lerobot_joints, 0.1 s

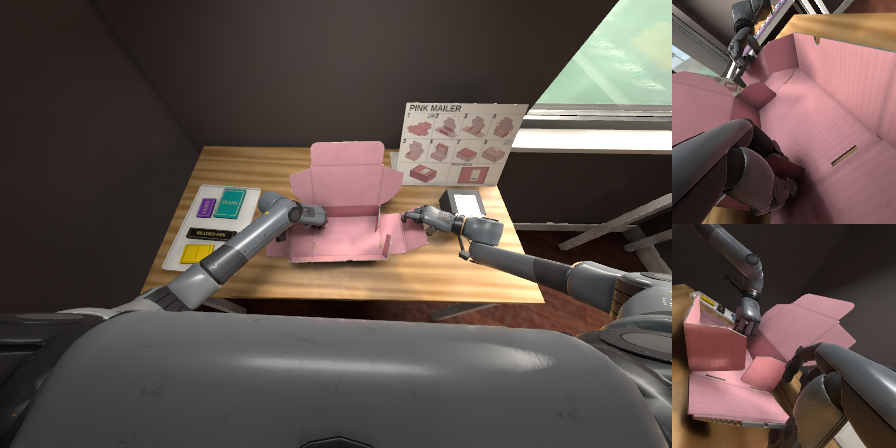R joints 25 62 -77 73 11 45 37, 493 -238 860, 21 49 -85, 41 74 53, 33, tips 16 12 111, 27 80 112, 6 44 75, -13 40 67. L joints 10 28 -37 93 52 -51 -56, 495 90 820, 20 1 -98, -17 98 -2, 0, tips 18 -39 123, 24 -53 124, 6 -52 123, -13 -50 120. Torso joints 805. Base. Head 3 61. Camera 110 2 1542, 48 2 -88, 4 -100 0
{"right_j1.pos": 24.8, "right_j2.pos": 61.6, "right_j3.pos": -76.7, "right_j4.pos": 72.7, "right_j5.pos": 11.4, "right_j6.pos": 44.7, "right_j7.pos": 37.5, "right_grip.pos": 35, "right_thumb_x.pos": 16.4, "right_thumb_y.pos": 12.1, "right_thumb_z.pos": 110.5, "right_index_x.pos": 26.9, "right_index_y.pos": 79.7, "right_index_z.pos": 111.6, "right_middle_x.pos": 5.6, "right_middle_y.pos": 43.8, "right_middle_z.pos": 74.7, "right_ring_x.pos": -13.1, "right_ring_y.pos": 40.2, "right_ring_z.pos": 66.8, "left_j1.pos": 10.3, "left_j2.pos": 27.8, "left_j3.pos": -37.1, "left_j4.pos": 93.0, "left_j5.pos": 51.8, "left_j6.pos": -50.9, "left_j7.pos": -56.0, "left_grip.pos": 0, "left_thumb_x.pos": 18.3, "left_thumb_y.pos": -39.5, "left_thumb_z.pos": 122.6, "left_index_x.pos": 24.0, "left_index_y.pos": -53.0, "left_index_z.pos": 123.6, "left_middle_x.pos": 5.6, "left_middle_y.pos": -51.9, "left_middle_z.pos": 122.8, "left_ring_x.pos": -12.8, "left_ring_y.pos": -49.6, "left_ring_z.pos": 119.8, "t1.pos": 805.4, "forward.pos": 0.0, "left.pos": 0.0, "turn_left.pos": 0.0, "pan.pos": 2.5, "tilt.pos": 61.3}

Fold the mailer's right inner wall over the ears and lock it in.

{"right_j1.pos": 24.9, "right_j2.pos": 64.2, "right_j3.pos": -75.4, "right_j4.pos": 78.3, "right_j5.pos": 11.1, "right_j6.pos": 41.7, "right_j7.pos": 38.9, "right_grip.pos": 34, "right_thumb_x.pos": 18.1, "right_thumb_y.pos": 12.2, "right_thumb_z.pos": 109.5, "right_index_x.pos": 27.2, "right_index_y.pos": 79.7, "right_index_z.pos": 111.6, "right_middle_x.pos": 5.6, "right_middle_y.pos": 43.9, "right_middle_z.pos": 75.3, "right_ring_x.pos": -13.1, "right_ring_y.pos": 40.0, "right_ring_z.pos": 67.1, "left_j1.pos": 10.9, "left_j2.pos": 27.0, "left_j3.pos": -37.9, "left_j4.pos": 89.6, "left_j5.pos": 52.5, "left_j6.pos": -50.1, "left_j7.pos": -57.5, "left_grip.pos": 0, "left_thumb_x.pos": 21.4, "left_thumb_y.pos": -68.0, "left_thumb_z.pos": 108.7, "left_index_x.pos": 23.1, "left_index_y.pos": -36.4, "left_index_z.pos": 116.1, "left_middle_x.pos": 5.6, "left_middle_y.pos": -47.2, "left_middle_z.pos": 120.4, "left_ring_x.pos": -12.9, "left_ring_y.pos": -46.9, "left_ring_z.pos": 118.5, "t1.pos": 804.3, "forward.pos": 0.0, "left.pos": 0.0, "turn_left.pos": 0.0, "pan.pos": 2.5, "tilt.pos": 61.3}
